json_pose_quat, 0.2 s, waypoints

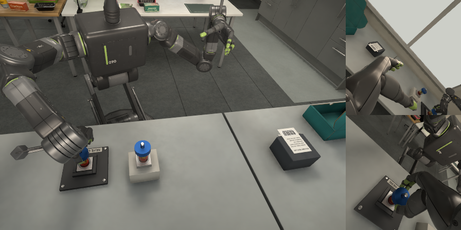R 525 -294 96, -1 0 -100, -98 19 1, 43, tips 15 17 124, 24 74 125, 6 75 125, -10 42 57, -22 41 51. L 410 297 313, 36 -92 -16, -92 -38 8, 96, tips 15 12 123, 21 -106 124, 4 -106 125, -13 -107 122, -28 -104 102. Camera 961 -248 668, -57 39 -72, 50 86 7
{"right": {"position": [0.525, -0.294, 0.096], "rotation": [0.005, 0.636, -0.772, -0.001], "gripper": 0.043, "thumb": [0.015, 0.017, 0.124], "index": [0.024, 0.074, 0.125], "middle": [0.006, 0.075, 0.125], "ring": [-0.010, 0.042, 0.057], "little": [-0.022, 0.041, 0.051]}, "left": {"position": [0.410, 0.297, 0.313], "rotation": [0.385, 0.648, -0.403, 0.519], "gripper": 0.096, "thumb": [0.015, 0.012, 0.123], "index": [0.021, -0.106, 0.124], "middle": [0.004, -0.106, 0.125], "ring": [-0.013, -0.107, 0.122], "little": [-0.028, -0.104, 0.102]}}

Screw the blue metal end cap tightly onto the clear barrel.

{"right": {"position": [0.526, -0.294, 0.094], "rotation": [0.002, 0.434, -0.901, 0.001], "gripper": 0.028, "thumb": [0.017, 0.040, 0.119], "index": [0.022, 0.062, 0.122], "middle": [0.006, 0.062, 0.122], "little": [-0.021, 0.041, 0.051]}, "left": {"rotation": [0.384, 0.648, -0.403, 0.520]}}
